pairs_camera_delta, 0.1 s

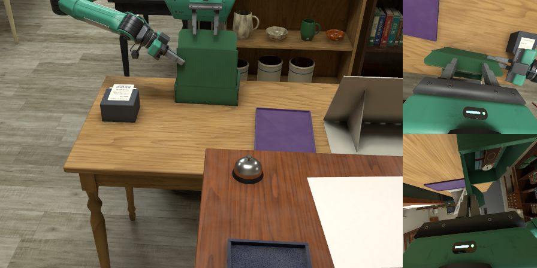R -74 -263 1703, 81 51 28, 7 -57 82, 6. L 13 -356 1641, -2 94 34, -100 -5 6, 61. Base. Camera 954, 0 -81 -58

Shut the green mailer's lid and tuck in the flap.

R: position x=+0 y=+1 z=-2 rotation rx=+0.7 ry=+0.8 rz=+0.3 grip=-5 | L: position x=+1 y=-4 z=+26 rotation rx=+0.4 ry=-0.1 rz=+0.0 grip=-1 | base forward=+0 left=+0 turn_left=+0.0
